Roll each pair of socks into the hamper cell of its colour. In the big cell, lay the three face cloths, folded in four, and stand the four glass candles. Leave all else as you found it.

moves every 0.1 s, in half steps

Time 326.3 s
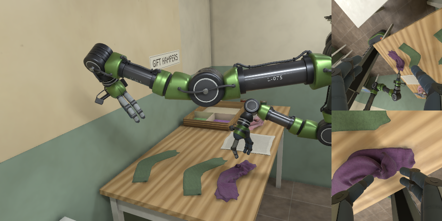C517 R577657550502600501585498553051t500466646i512533646m488533647e665622519 L462572475547588498464521591100t500559645i512442647m488442647e523544442

R470542481506502492500t500502500i500499500m500499500
R470546481506502492500t500506499i500496500m500495499
R473548485505502495500t500502500m500497500
R478550488503502495500t500505499i500496499m500496499
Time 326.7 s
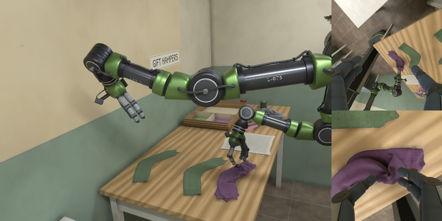C517 R572665548506600504585493552042t500470645i512530646m488529646e662622520 L461572475547588498464521591100t500559645i512442647m488442647e523544442

R488554493t500500501i500499500m500500501
R495556495t500499500m500501500
R499548498m500501500
R502538499
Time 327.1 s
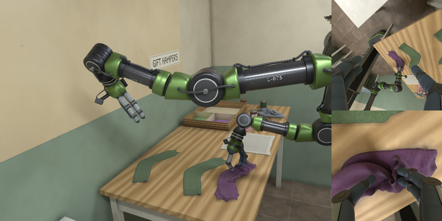C517 R570673547508600504585491551042t500470645i512529646m488529647e661622520 L461572475547588498464521591100t500559645i512442647m488442647e523544442

R504524499
hold
hold
hold
R502500501
